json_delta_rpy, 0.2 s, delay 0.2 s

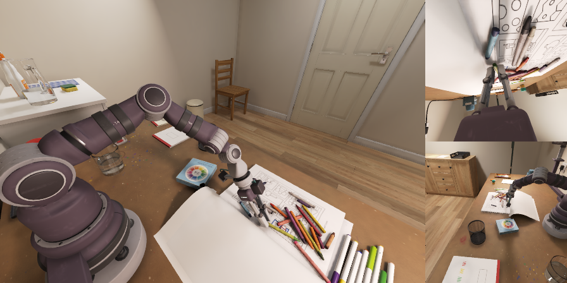R 308 -210 781, 11 -56 -82, 98 20 0, 7. Camera 62 -277 1156, 58 59 -55, 71 -70 0

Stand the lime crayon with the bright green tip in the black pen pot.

{"arm": {"position": {"x": 3.5, "y": 8.1, "z": 30.7}, "rotation": {"roll": 2.8, "pitch": -2.7, "yaw": -1.4}, "grip": 0.07}}
